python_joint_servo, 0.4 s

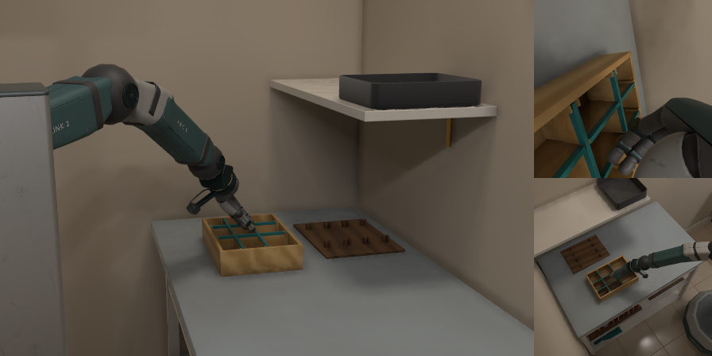R joints 46 71 53 6 -53, 602 -595 883, -9 -60 -79, 99 -12 -2, 20, tips 15 29 124, 24 64 125, 6 64 126. Torso joints 673. Base. Camera -867 -62 1350, 91 -36 -22, -37 -93 0
arm.servo_j([0.810, 1.244, 0.926, 0.103, -0.929])
arm.gripper.move(0.020)
arm.move_thumb(0.015, 0.029, 0.124)
arm.move_index(0.024, 0.064, 0.125)
arm.move_middle(0.006, 0.064, 0.126)
torso.move(0.673)
base.move(0.000, 0.000, 0.000)

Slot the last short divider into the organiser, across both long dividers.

arm.servo_j([0.807, 0.945, 1.387, -0.059, -0.929])
arm.gripper.move(0.045)
arm.move_thumb(0.015, 0.017, 0.124)
arm.move_index(0.024, 0.076, 0.125)
arm.move_middle(0.006, 0.077, 0.126)
